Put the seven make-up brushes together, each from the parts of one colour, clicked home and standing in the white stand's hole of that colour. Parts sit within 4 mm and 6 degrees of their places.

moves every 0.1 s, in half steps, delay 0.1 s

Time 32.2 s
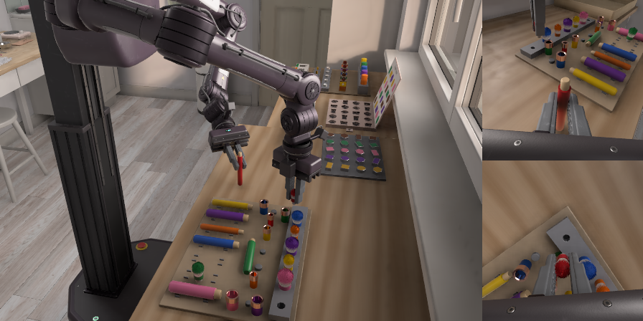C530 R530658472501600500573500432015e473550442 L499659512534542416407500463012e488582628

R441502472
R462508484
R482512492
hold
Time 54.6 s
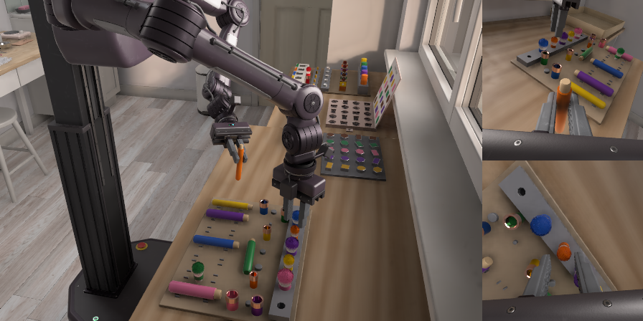C530 R530658450499600500573501431030e469546437 L499654512530537412407489464014e491579628

L496518501510500492500e490516500
L498516502505500497500e491514498
L498512502
hold
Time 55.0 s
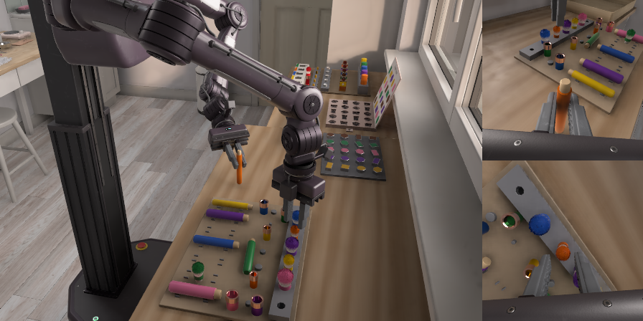C530 R530658449499600500573500431030e469547437 L499658512533542416407500463014e489581628

L498502500
hold
hold
hold
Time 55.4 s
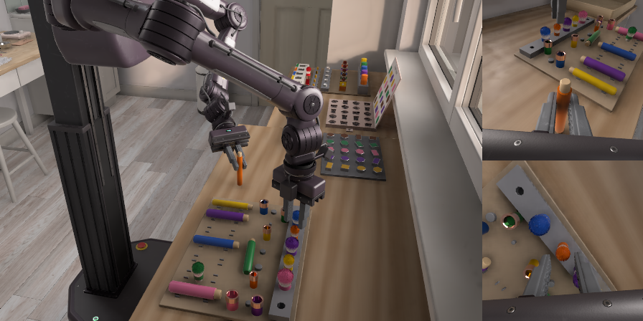C530 R530658449500600500573500431030e469547437 L499659512533543416407500463014e489582627

R498508500 L498498500
R498518500
R498532502502500498500
R498538502
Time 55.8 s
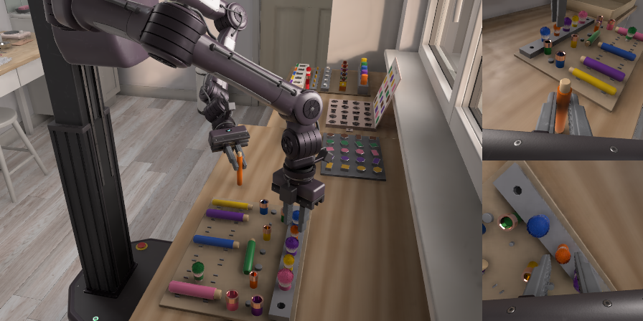C530 R530661449500600500573500431030e470548438 L499659512533542416407500463014e489582627

R496536501500500500500
R498524500
R498512500
hold
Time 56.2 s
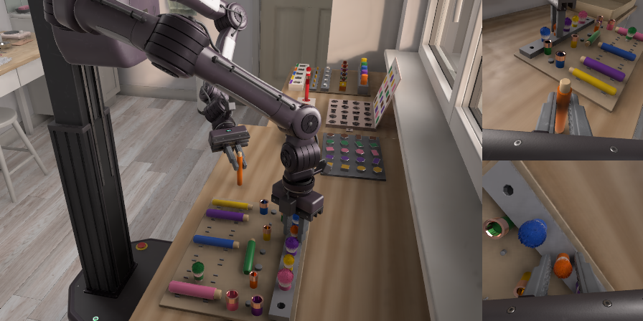C530 R530669449500600500573500431030e470553440 L499659512533542416407500463014e489582627

hold
R498496500500500500470
hold
hold
hold
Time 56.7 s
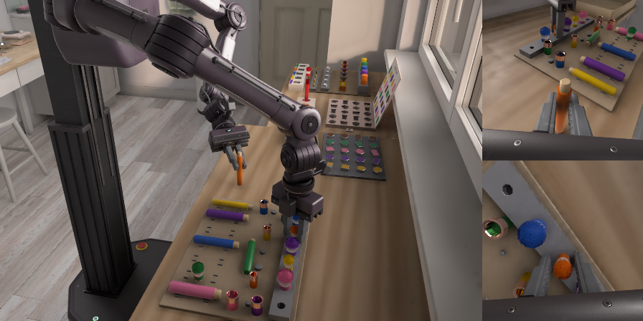C530 R530669449500600500573500431030e471554440 L499659512533542416407500463014e489582627

hold
hold
R496496501
R496482501
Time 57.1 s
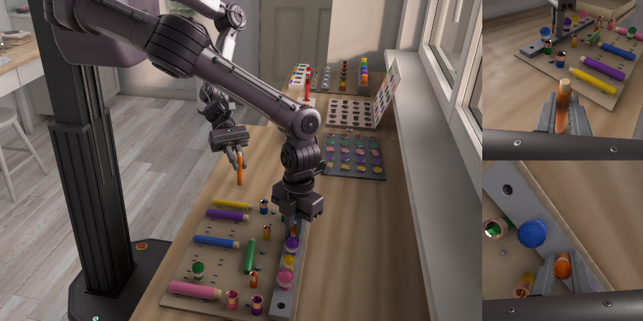C530 R530669449500600500573500431018e471554440 L499659512533542416407500464014e489582627

R498466498
R492448492
R481438480
R466450456e467462462
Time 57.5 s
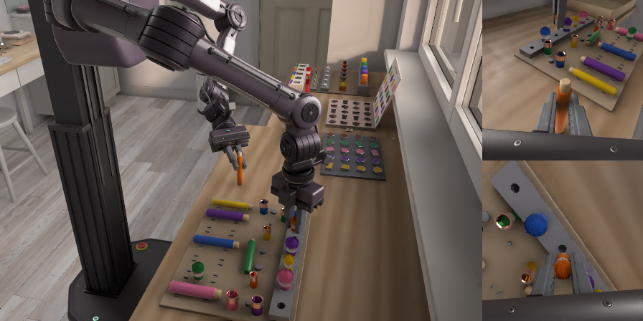C530 R529660448500600500573500431018e469549437 L499659512533542416407500464014e489582627

R453470437e460472458
R442486423e448490452
R438492415e442500451
R436496414e441500458
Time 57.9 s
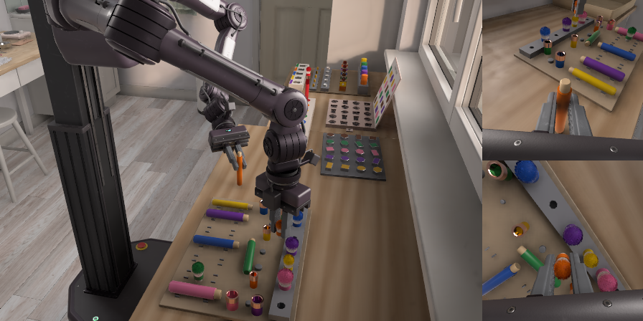C530 R519654433500600500573500431018e458543426 L499659512533542416407500464014e489582628

R441498419
R451508437498500500500
R466518456e477518489
R480520476e493522495
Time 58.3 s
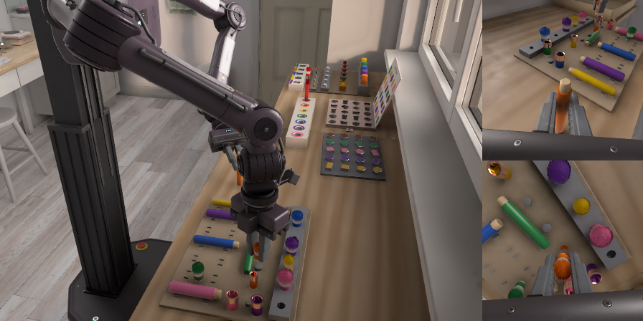C530 R507656417500600500573500431018e446543418 L499659511533543416407500464014e489582627

R492518493e500518502
R498508500e507512503
R498500502e507506503
Re507502503
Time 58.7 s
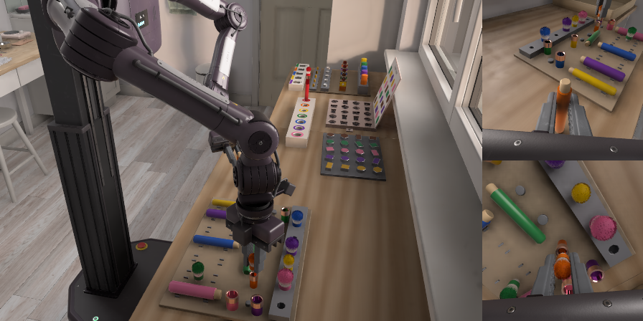C530 R506659414500600500573500431018e444546417 L499659511533543416407500464014e489582628

hold
hold
R499500504
R499502504
R499508504
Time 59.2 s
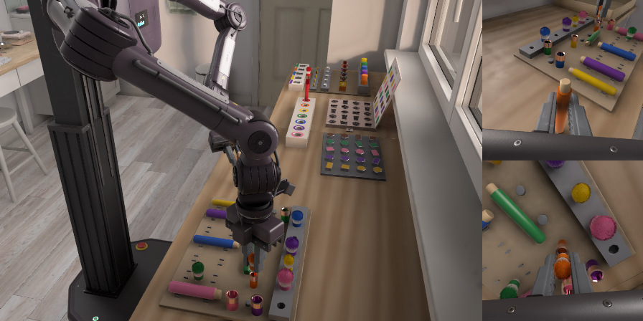C530 R506659415500600500573500431018e444546417 L499659511533543416407500464014e489582628

R499512504
R498516502
R498518500
R496522501
